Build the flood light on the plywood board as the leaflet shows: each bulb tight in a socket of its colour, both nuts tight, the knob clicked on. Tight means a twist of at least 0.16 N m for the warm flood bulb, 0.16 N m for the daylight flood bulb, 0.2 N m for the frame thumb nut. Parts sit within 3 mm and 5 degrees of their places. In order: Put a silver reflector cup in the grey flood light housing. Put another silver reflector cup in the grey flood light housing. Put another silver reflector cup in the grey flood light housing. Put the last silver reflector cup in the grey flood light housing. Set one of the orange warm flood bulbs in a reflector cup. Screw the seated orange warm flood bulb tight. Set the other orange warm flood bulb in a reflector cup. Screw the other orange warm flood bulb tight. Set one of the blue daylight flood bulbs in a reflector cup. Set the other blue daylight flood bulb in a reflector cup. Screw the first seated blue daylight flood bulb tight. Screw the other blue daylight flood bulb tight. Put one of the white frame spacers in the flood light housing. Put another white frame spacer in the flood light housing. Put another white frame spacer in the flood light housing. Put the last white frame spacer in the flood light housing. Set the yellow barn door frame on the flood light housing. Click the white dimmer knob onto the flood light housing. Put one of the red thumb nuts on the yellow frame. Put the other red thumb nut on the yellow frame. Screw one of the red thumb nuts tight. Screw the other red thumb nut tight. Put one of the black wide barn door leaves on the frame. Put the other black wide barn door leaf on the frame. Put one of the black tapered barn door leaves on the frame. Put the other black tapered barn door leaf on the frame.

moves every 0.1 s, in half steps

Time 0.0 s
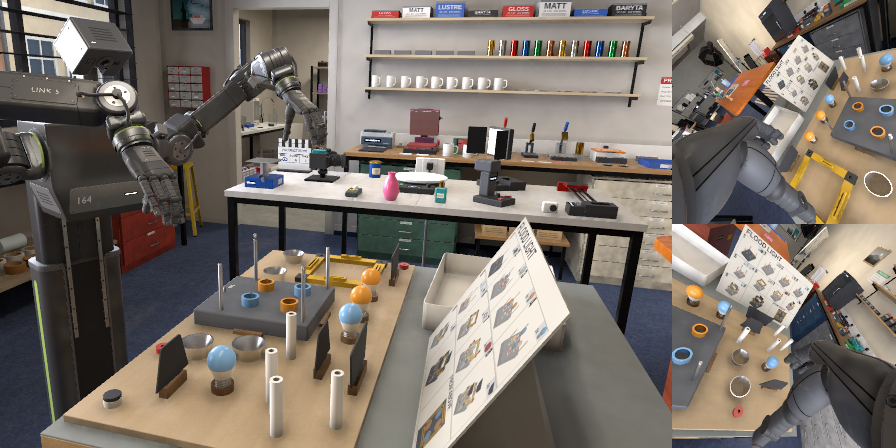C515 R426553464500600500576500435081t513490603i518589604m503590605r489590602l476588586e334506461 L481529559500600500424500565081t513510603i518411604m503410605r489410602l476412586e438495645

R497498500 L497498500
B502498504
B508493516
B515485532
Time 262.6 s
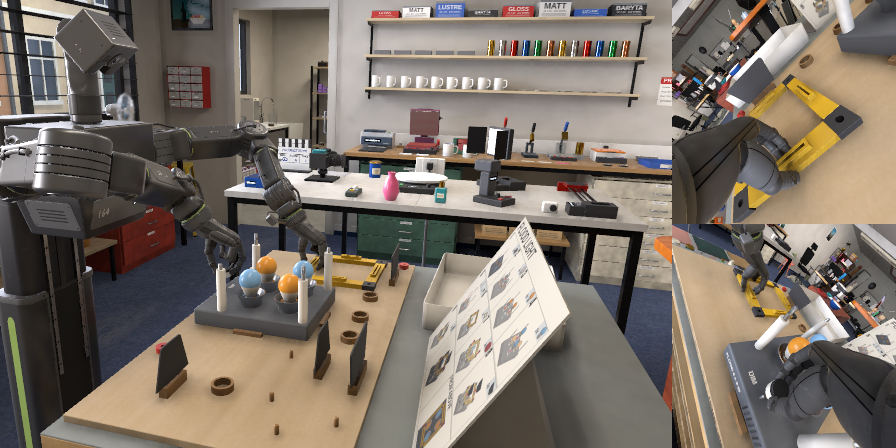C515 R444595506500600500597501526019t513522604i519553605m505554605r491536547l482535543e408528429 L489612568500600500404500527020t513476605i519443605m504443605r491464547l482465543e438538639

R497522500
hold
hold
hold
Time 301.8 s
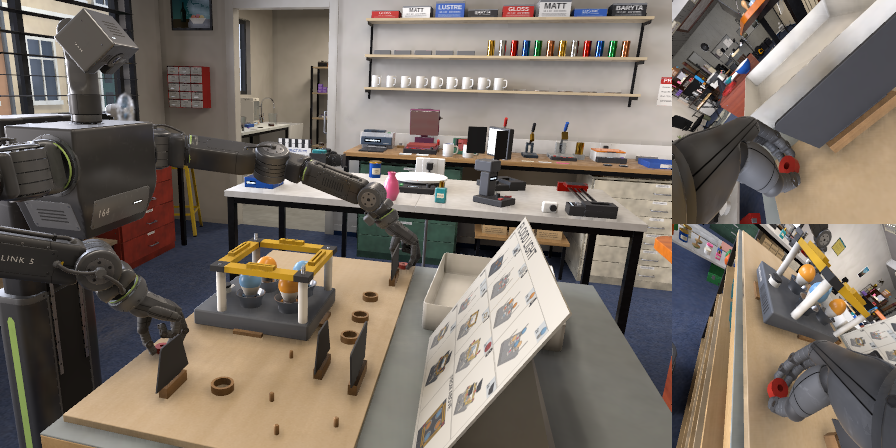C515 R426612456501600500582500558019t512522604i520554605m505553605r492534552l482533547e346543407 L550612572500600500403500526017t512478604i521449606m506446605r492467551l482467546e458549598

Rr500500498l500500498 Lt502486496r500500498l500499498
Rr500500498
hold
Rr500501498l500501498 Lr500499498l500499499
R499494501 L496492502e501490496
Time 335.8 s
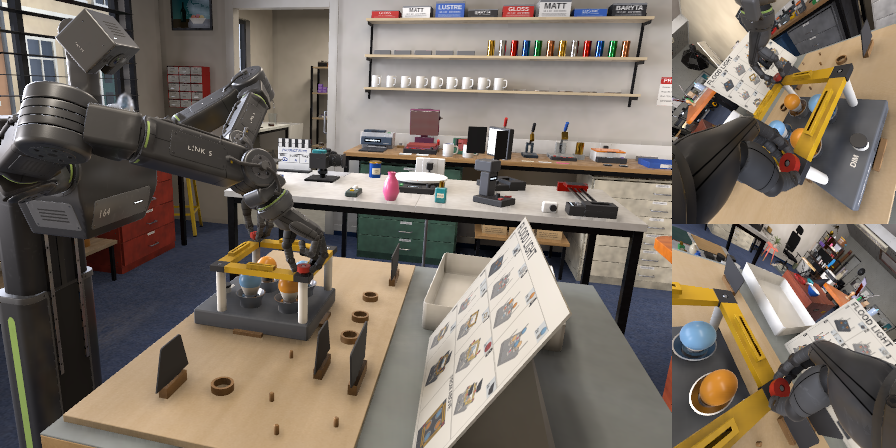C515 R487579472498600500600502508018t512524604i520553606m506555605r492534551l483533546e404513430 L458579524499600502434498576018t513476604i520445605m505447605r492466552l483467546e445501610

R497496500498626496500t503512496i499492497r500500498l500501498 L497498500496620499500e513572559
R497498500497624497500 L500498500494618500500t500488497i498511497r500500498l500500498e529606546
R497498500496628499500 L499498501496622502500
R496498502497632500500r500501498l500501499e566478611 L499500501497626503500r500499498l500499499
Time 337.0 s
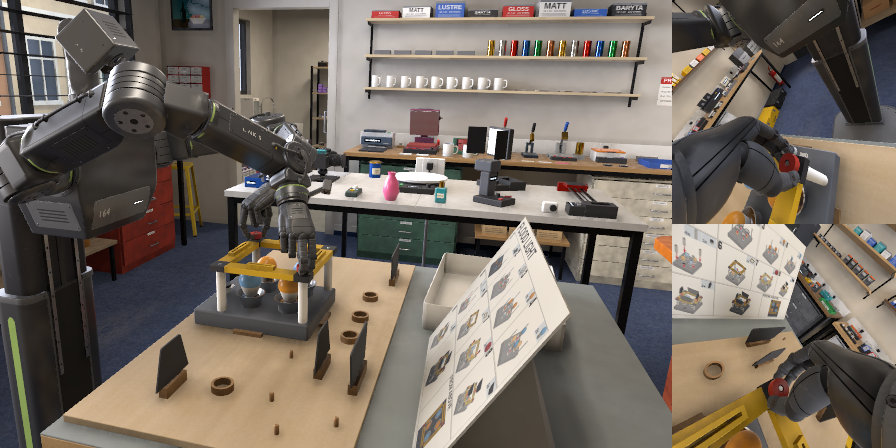C515 R488579472500600500524500403018t513523604i521553605m505554605r491536547l482535543e420506460 L458579524500600500584500554018t512476604i520445606m504446605r492465548l482465543e456529605

hold
R494496503500498500500t500509498i499495499m500495498 L499498501500498500500t500491498i499507498m501505498
R494496503500490500500t500503500i500499500m500499500 L499496501500490500500t500497500i500502500m500502500
R496490502500454500500t500499500i500501500m500501500 L497492503500456500500t500501500i500499500m500499500
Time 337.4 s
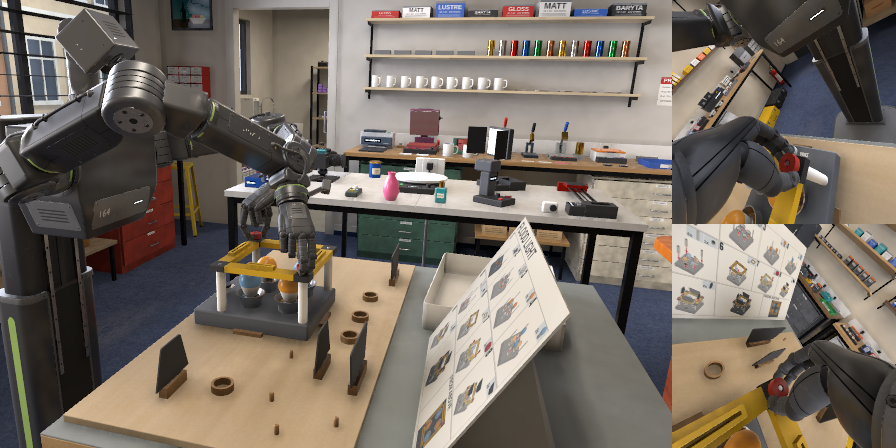C515 R487579472500600500527500404020t513522604i521554606m505555606r491536547l482535543e420505459 L458579524500600500583500556019t512477604i520444606m505445606r492465548l482465543e456529605

R496486502500412500500t500498500m500501500e460478443 L497486503500416500500t500502500i500499500m499499500e479472557
R496486502500380500500i500501499m500502499e446492409 L496486502500386500500i500498499m500499499e469456572
R494490503500368500500t499498500i500502500m500503500e439528380 L497490500499372501500t500503500i500498500m500499499e461440568
R496494502500366500500t499495500i500508500m500506500r500500501l500500501e439548378 L496494499499370501500t500505500i499494500m500495499r500500501l500500501
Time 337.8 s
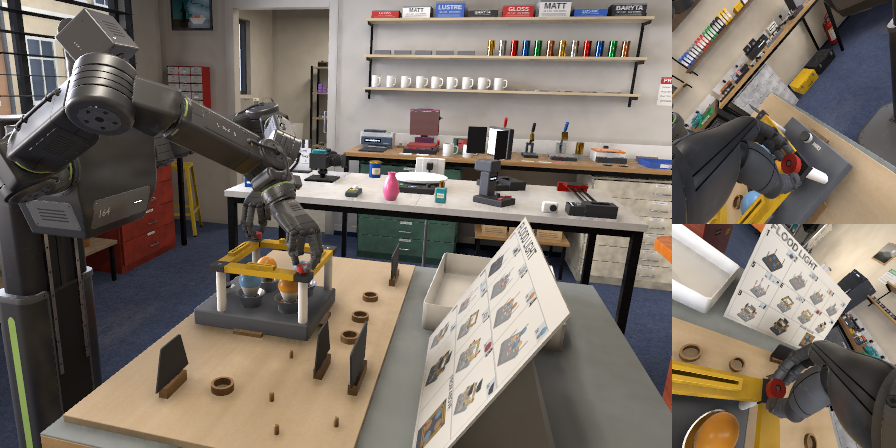C515 R487577472499600500573500432024t513520604i521556606m505557605r491536547l482535543e412504447 L459577525501600501544499590024t512478604i520442605m504442606r492465548l482465543e452523615

R497498500501366499500t499496500i499508500m500506500r500500503l500498502 L497496497497372503500m500495499l500501503
R499498499501372499500r500499503l501498505 L496496499496378502500m501495500r500501505l501503504e460400496
R499498499501378499500i499501500m500502500r500499505l500499503 L494496500497386500500t501502500i500500499m501499500r500501503l500501503e478438488
R499496499503378497500l500500502 L494496500497386500500e496474480
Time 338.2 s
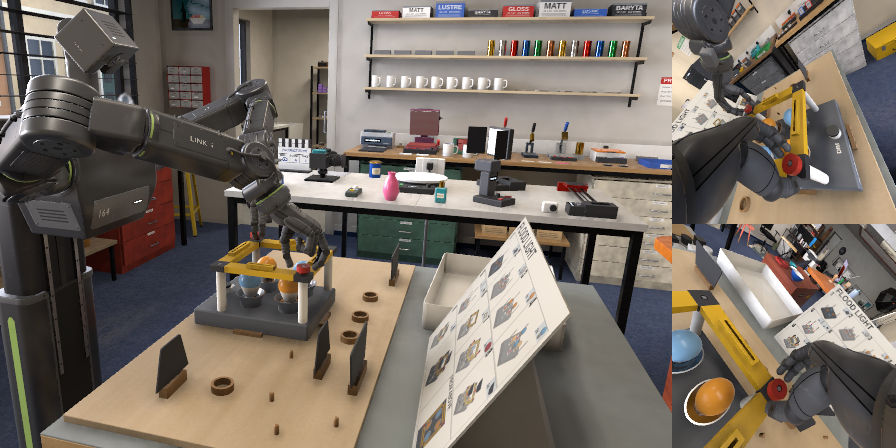C515 R487577472498600499600502498035t513517604i520564606m505563605r491535551l482534547e404512431 L458577525500600501475499597033t512483604i519437606m505437605r492466551l482467546e445508617

R499496499503374497500m500499500r500500503l500500501 L496496499497378500500r500500502l500500501
R501498499503368497500l500500501 L500496497497372497500l500500501
R501498499503364497500r500500502l500500501 L501496496497368497500l500500501e515466402
R500500497506362497500l500500501 L500496497498366496500r500500502l500500501e504444375
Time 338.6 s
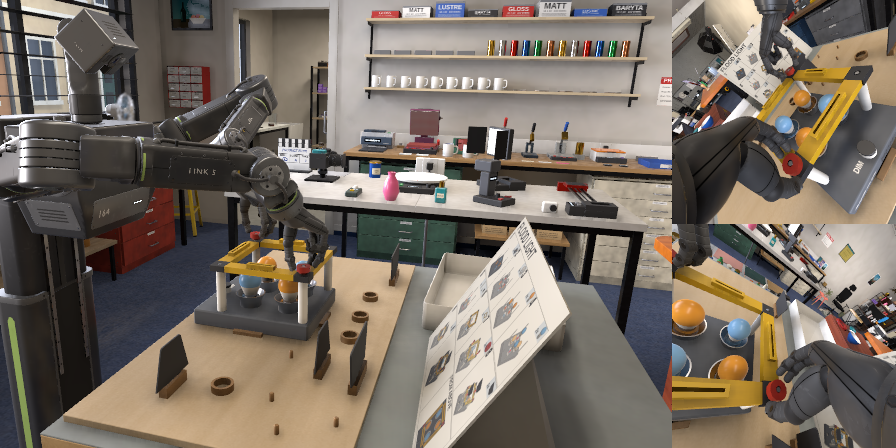C515 R487577472498600498569503572034t512516604i520562606m505562605r491534554l481534548e404524426 L458577525499600500413499550033t513483604i520438605m505438605r492466553l481467548e447505609

R497502500506362497500e568564550 L497496497500366497500r500501503l501501503e476414349
R496504502506386497500l501500501 L497500500503366497500e446398332
R496502504506426497500r500499501 L499502501503366497500l500500501e439418337
L499502501501390496500e449448370
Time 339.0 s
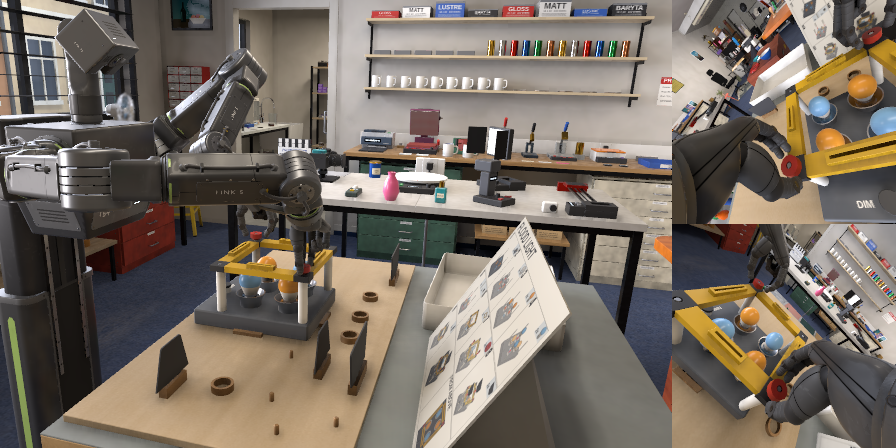C515 R487578472500600500517499599034t512516604i520562606m505562605r491534555l482534549e413533433 L458578524499600500403499477033t513483604i520438605m505438605r492467556l482467550e442491584

L497500503501430496500
Rl500499501
Ll501500501
hold
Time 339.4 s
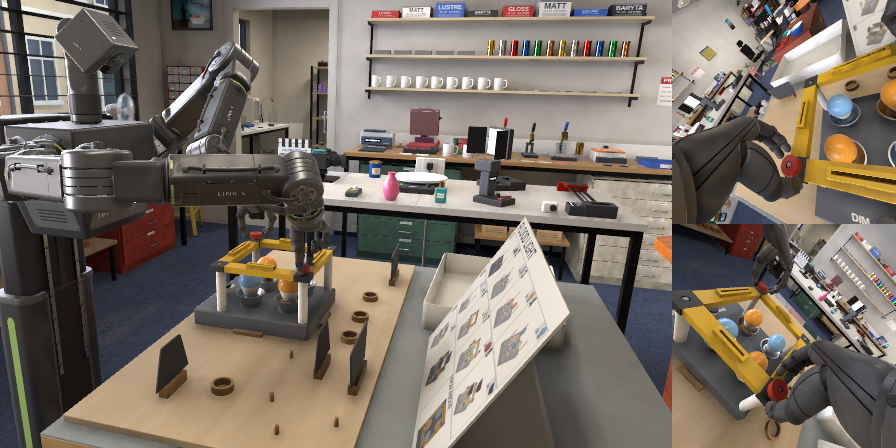C515 R487578472500600501515499599034t512516604i520562606m505562605r491533556l482533550e414533434 L458578524500600500410500457033t513483604i520438605m505438605r492467556l482467550e438488574

L499498501500498500500
hold
hold
hold
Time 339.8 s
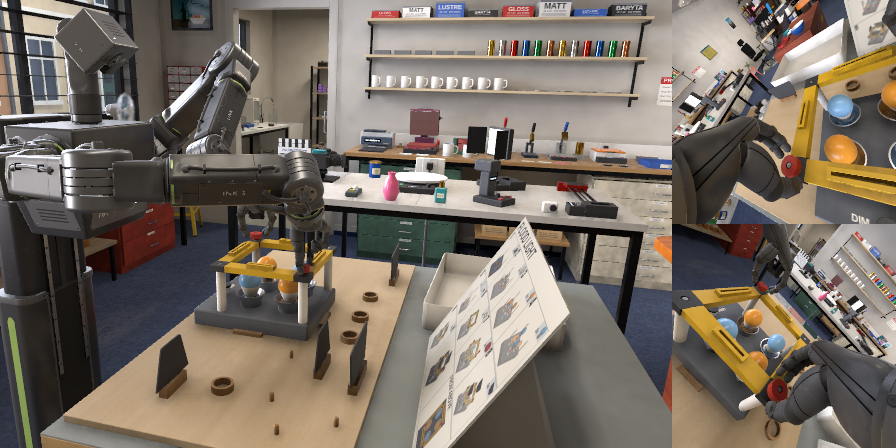C515 R487578472500600501515499599034t512516604i520562606m505562605r491533556l482533550e414533434 L458578524500600500410500456033t513483604i520438605m505438605r492467556l482467550e438488574

hold
R499502501499502501500t500505500i500494500m500495500 L497504503500502500500t500496500i500504500m500505500
R499504501 L497506503
R499504501500504500500i500494500m500494500 L499506501500504500500
R497502503499504499500t500504500i500493500m500494500 L499502501500504500500t500497500i500503500m500505500
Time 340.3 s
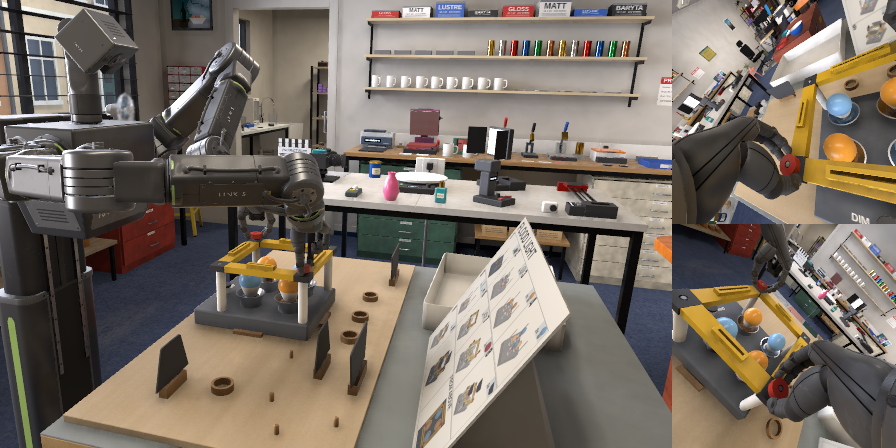C515 R487579472500600500516500599023t513521604i520556606m505557606r491533556l482533550e414534434 L458579524500600500410500457025t513479604i520442605m505443605r492467556l482467550e439489574

R497500503499504499500t500504500i500493500m500494500 L499500501500504500500t500497500i500503500m500505500
R497498503500512500500t500501500i500497499m500494499 L497498503500512500500i500503500
R497498500500546500500t501505499i499496499m500498499r500500499 L499498501500544500500t500502501i500503501m500499500
R497500500500586500500t501511497i499495498m500496498r500500498l501501498e450468456 L499500501500584500500t500502500i500504500e505496565
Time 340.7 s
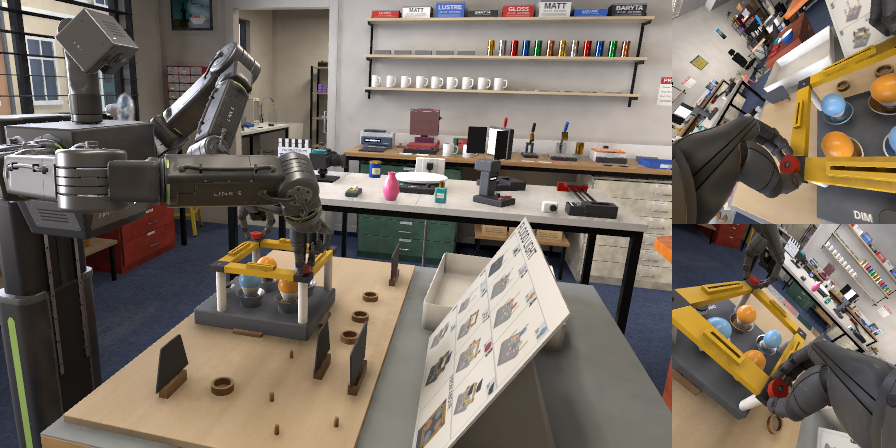C515 R488579472500600500530500595020t512521605i520554606m505554606r491533555l482533550e412533432 L459579524500600500404500470022t513480605i520445606m505445606r492467556l482467550e439488576

R497498500499616499500t502516495i498492497m500495497r500500497 L497500503500612500500i500505500
R496498502501630499500m500494497 L494498503500626500500i500506500e521522621
R497498503501632499500i498491497r500500497l500500498 L494498503499628501500t500498500i500501500m500501500e535554642
R496498504503630497500t503512497m500493497l500500498e482402522 L497500503497626500500t500492499i499504499m500504499r500500499l500500499e539582649
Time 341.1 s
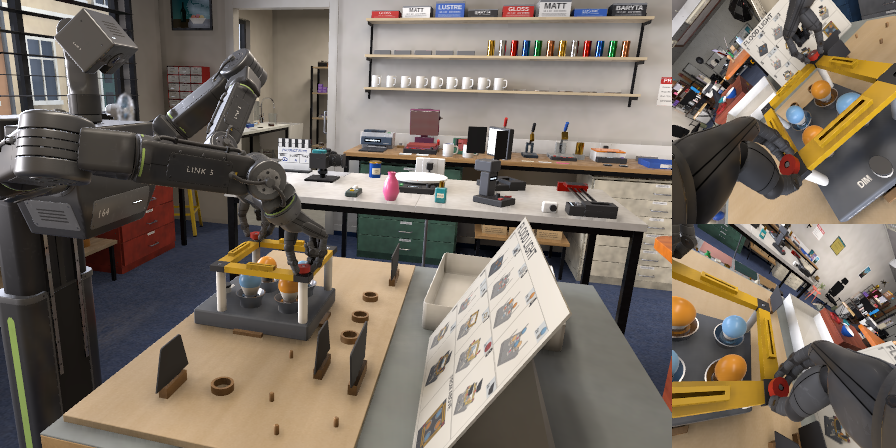C515 R487579472499600499586502551018t512523604i520554605m505554605r491533552l482534547e404522427 L458579524499600501408499539022t513480604i520445606m505444605r492467556l482467550e441491593

R494498503501630499500r500500498e502432530 L497500503497626500500t501487497i499507497m500506498r500500497l500500498e532596642
R496496502500630497500r500500498l500500498 L497500506499628499500t501485496i499509497m500507497e518586615
R497496503500630497500e537472548 L497500506499626499500l500500498
R497496503498626496500r500500498l500501498 L499498501496620499500i498511497m500507498r500500498l501500498e514574562
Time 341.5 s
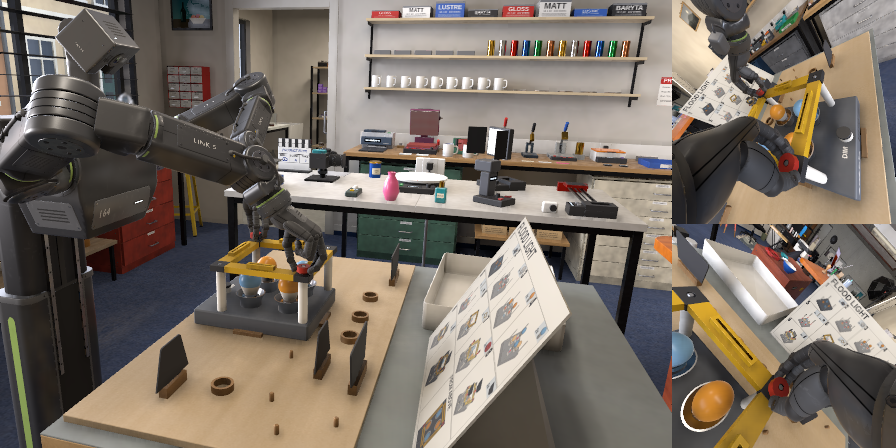C515 R487579472498600501598502480018t512524604i520554605m505554605r492533550l482534545e405511432 L458579524500600502457498590018t514476604i521445606m505445605r492467553l482467548e445504613

R497496503498624496500e558480576 L500498500494618500500t500488497m500508498r500500498e529606546
R497498503497628497500e564480593 L500498503496622502500r500500498l501500498
R497498503497632500500r500501498l500501499e566472617 L500498503497626503500t501486496i499510497r500500498l500500498
R497498503497634500500e565478629 L497498503497630503500
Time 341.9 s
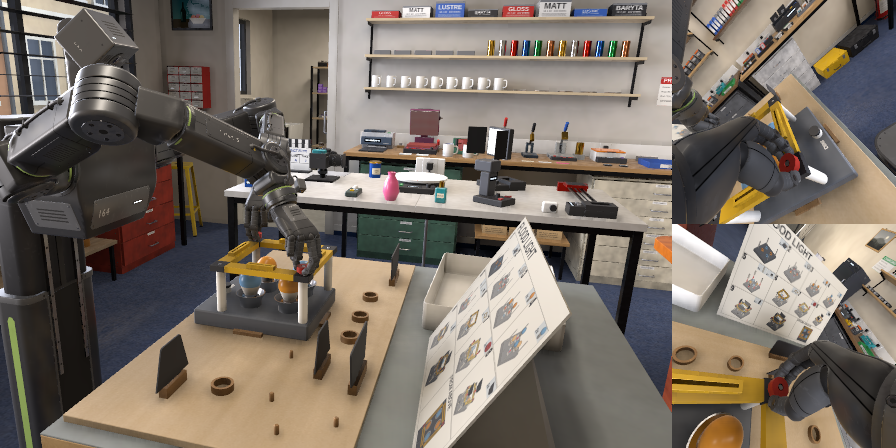C515 R487579471500600502560501420018t513523604i520554605m505553605r492534548l482535544e414508446 L458579524501600502525498597018t514476604i520445606m506445605r492467551l483467546e450520618

R497496503497608500500 L499500501497632503500t500487496m499507497r500500498l500500498
R497496503496566499500 L499500501497632503500e537542417
R497496503497530500500e517502535 L497498500497606503500
Rt503513496m499494498r500501500 L497498500500566503500m500508497r500499499l500499499
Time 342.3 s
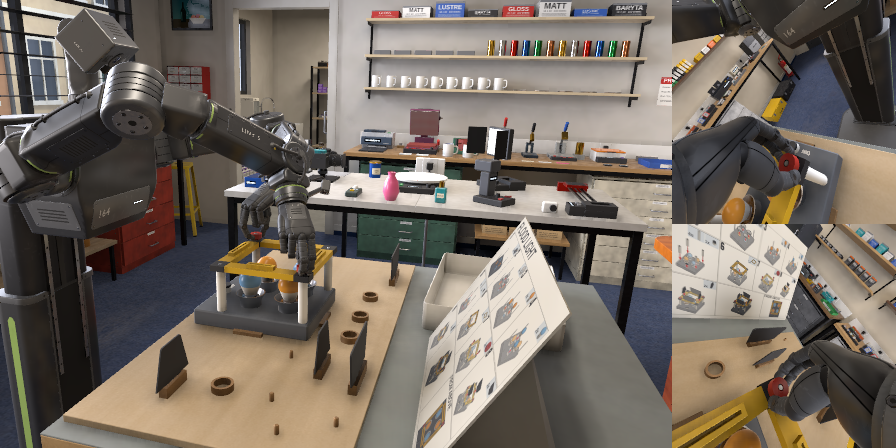C515 R487579472500600500525500403018t512523604i520554605m505554605r492534548l481535543e420506459 L458579524500600499580500560018t514476604i521446606m505445605r492467549l483467544e456528607

hold
hold
Lr499499499l500499499
L497498500500500500500
Rt502509497i499493498m500496498r500501499 Lt499491498i498507498m500505498
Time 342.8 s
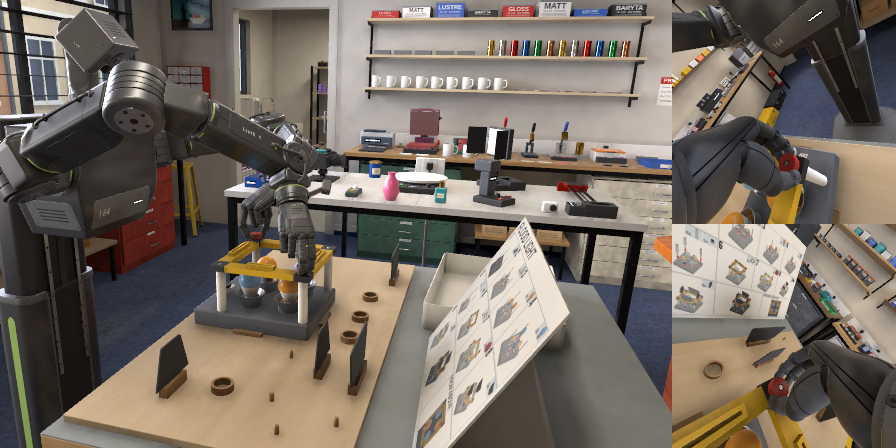C515 R487579472500600500525500403018t512524604i520554606m504554605r492535548l481535543e420506460 L458579524500600500585500553018t514476604i521446606m505445605r491465548l482465543e456528604

R499496501500498500500t501503500i500498500m500499500r500501500 L497498500500498500500t500497499i499502499m500502499r501500500
R499496501500488500500t500499500i500501500m500501500r500499500 L499496501500488500500t500501500i500499500m500499500r501501501l500501501
R497490500500450500500t500499500i500501500m500501500r500499500 L499490501501452499500t500501500i500499500m500498500
R497486500500410500500t500498500i500502500m500502500 L499486501501412499500t500501500i500498500m500498500
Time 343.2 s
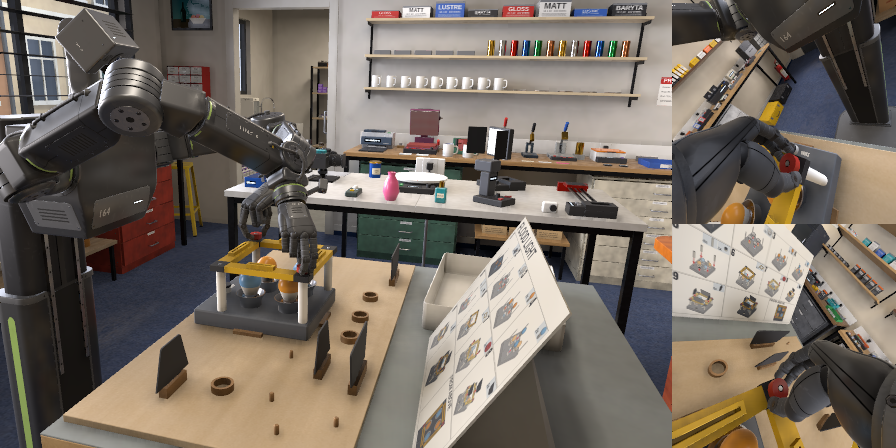C515 R488578472500600500539500408022t512522604i520556606m504556606r492535547l481535543e419505458 L459578524500600501576500565022t514478604i521443606m505443605r492466549l482466544e456528606

R496488502500380500500t500498500i500502500m500502500 L497488503499384499500t500502500i500498500m500498500e466458575
R494492503501370499500t500494500i500506500m500506500r500500501l500500501e441530382 L496490502499372499500t500506500i500493499m500494500r500500501l500500501
R494496500501368499500t500495500r500498502l500499503 L496494499497372500500t499505500i499494499r500500502l500501503
R496498496501370499500t500497500m501504499r500499505l501498505 L497496497497374500500i499496499m501495499r499499504
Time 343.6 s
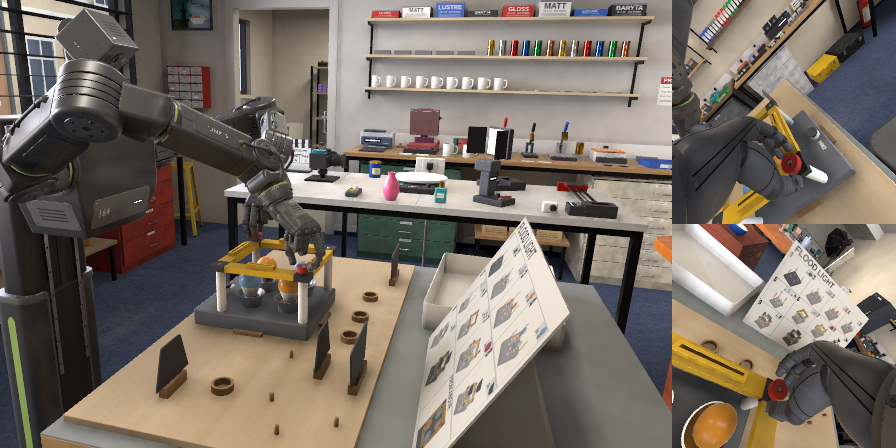C515 R487577473499600500590501457032t512517604i520561606m504561606r492534549l481535545e410506441 L459578525500600502514498599032t514482604i521438605m505438605r492466550l482467546e450519617

R497498494501374499500l500499503 L496496499497380500500i499499500m501499500r499500503e463408498
R497500497501376499500m501501500r500500503 L494496500497384500500r500501503l500500501e475432485
R499498499501376499500r500500502l500500501 L494496500496382499500i500501500r500501502l500500501
R500498500501372499500r500500502 L497496500497376497500r500500502
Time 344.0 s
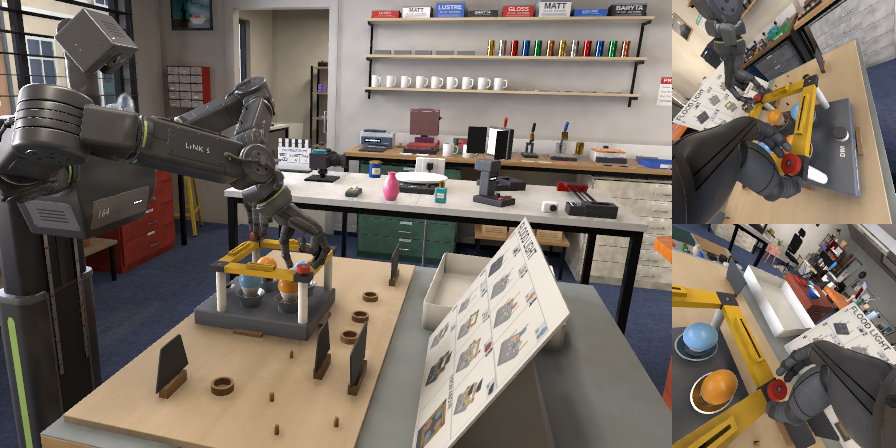C515 R487577472499600499598502519033t512517604i520562606m505562605r492533553l481534547e403514429 L458578525499600502457498590033t513483604i520437605m506437605r492467553l482467547e445507616

R501498499504368498500r500501503l501499503 L500496497497370497500r500499502l501500503
R500500497504366498500r500500502l500500501 L501496496498368496500l501500501e512462396
R500502497506364500500l500500501 L500498497498368496500l500500501e501446373
R497506500506364500500l500500501e571558555 L499498499501368496500l500500501e472418348
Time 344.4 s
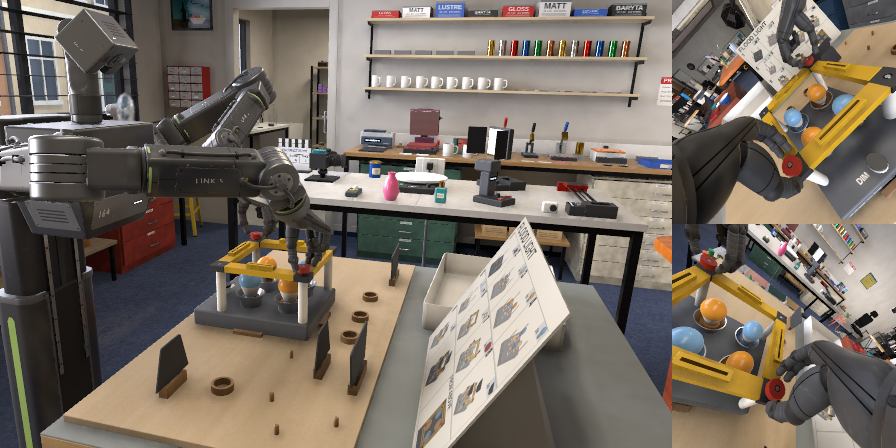C515 R488577471499600498551502586033t512517604i520562606m505563605r492533555l482533549e406529427 L458577524498600499404499528033t513483604i520438605m506437605r492466555l482467549e447501602

R496504504506394500500 L499500501501368496500e453416339
R495502506504436498500 L497502503503368497500e445432342
R496500504503472500500 L497502503503398497500e453456380
L496500502503438497500
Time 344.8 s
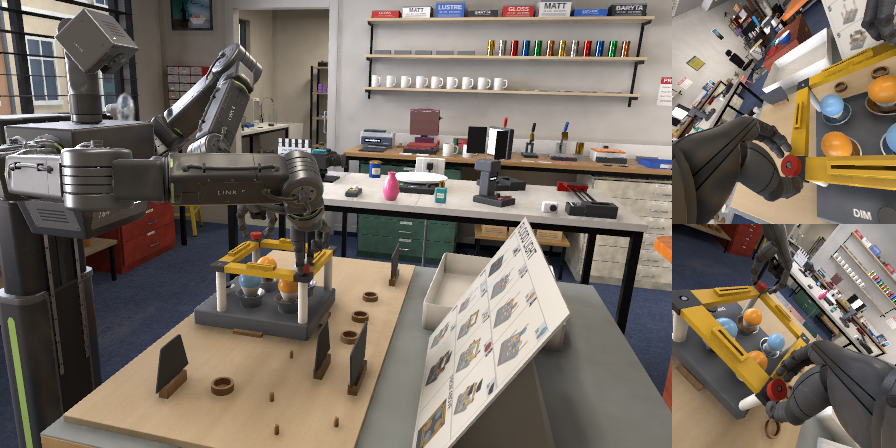C515 R487578471500600500515500599033t512517604i520562606m505563605r492533555l482533550e414533434 L458578524499600499407499462033t513483604i520438605m506437605r492466555l482467550e440489578

hold
hold
hold
hold
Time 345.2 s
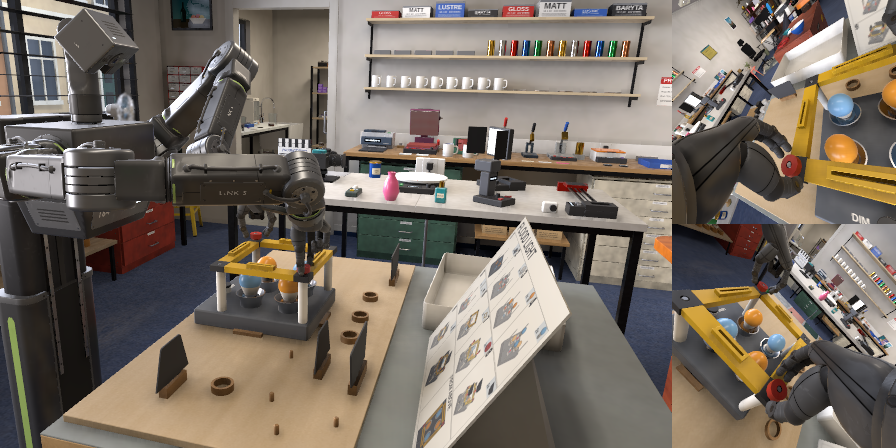C515 R487578472500600500514500599033t512517604i520562606m505563605r492533555l482533550e414533435 L458578524500600500410500456033t513483604i520438605m506437605r492466555l482467550e438488574

R496500502500502500500t500503501i500494500m500496500 L499502501500502500500t499497500i500503500m500504500
R497504500500504500500t500504501i500493500m500495500 L499504501t499496500i500504500m500505500
Rt500505500i500493499m500495500 L499504501500504500500i500504500m500505500
R499502501499504499500t500506500i500493500m500495500 L499502501500504500500t500497500i500504500m500505500
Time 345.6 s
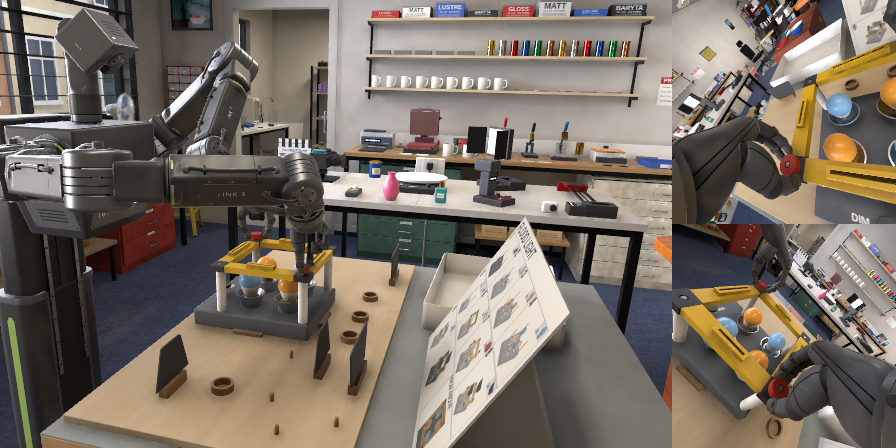C515 R487579472500600500516500599024t512521605i520555605m505558605r492533555l482533550e414533434 L458579524500600500410500457025t512480604i520442605m506442605r492466555l482467550e438488574

R497500503499504499500t500506500i500493500m500495500 L497500503500504500500t500497500i500504500m500505500
R497498503499512499500i499499500m500495500 L497498503500512500500t500497500i500504500m500505500
R499498501500546500500t501503499i499497499m500498499 L499498501500544500500t500497500i500504500m500501499
R497500500500586500500t502510497i499495498m500496498r500501499l500500498e450470456 L499500501500584500500t500499500i499501500m500503499e507498566
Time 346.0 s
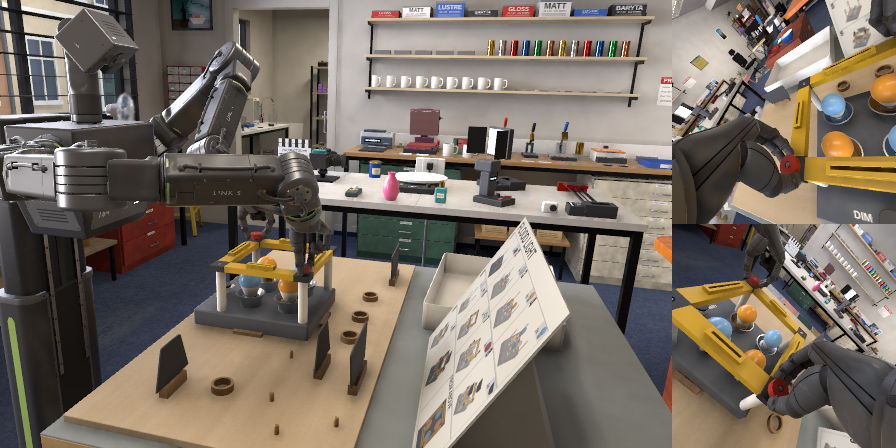C515 R487579472500600499530501595020t512522605i520554606m506556606r492533555l482533550e412533432 L458579524500600500404500470020t513478604i520446605m506445606r492466555l482467550e438488575

R497498500500616500500t502515495i499491497m499494497r500500497 L497500503500612500500t501492498i499502499m499505498r500500499l500500499
R497498503501630499500t501515495i498490497m499492497l501500498 L496500504500626500500t500487496i499504498m499507497r500500497l500500498e521524621
R497498503501632499500l501500498 L496498504499628501500t499485495i499505498l501500498e535554642
R497498503503630497500r500500498e484402520 L497500503497628500500t498486496i499507498m500508497l501500498e539580649
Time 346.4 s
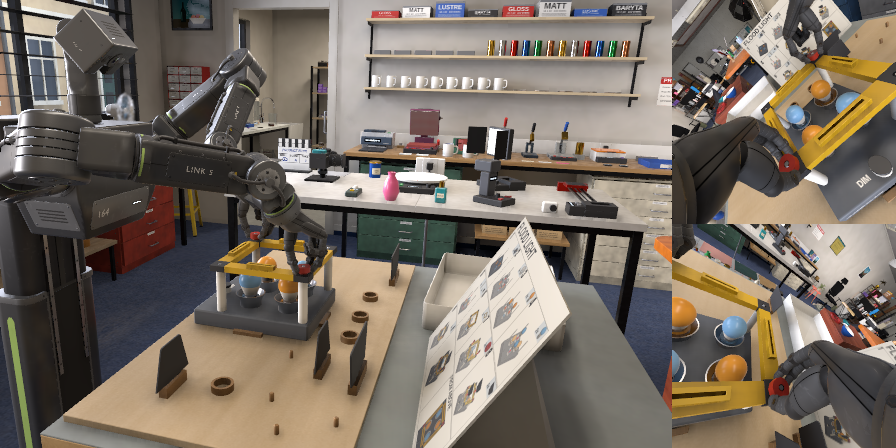C515 R487579472499600499586502551018t513524604i520554606m505555605r492533553l482533548e404522427 L458579524499600501408499539018t514476604i520445605m505445605r492466553l482467548e441491593

R496498502501630499500r500500498l500500498e501434528 L499498504497628500500r500500498l501500498e533596643
R496498502500630497500r500500498l500500498 L499500504499628499500r500500498e518584615
R497496500500630497500 L499500504499624499500r500500498l500500498
R497496500498626496500r500500498l500501498 L500498503496620499500e514574562
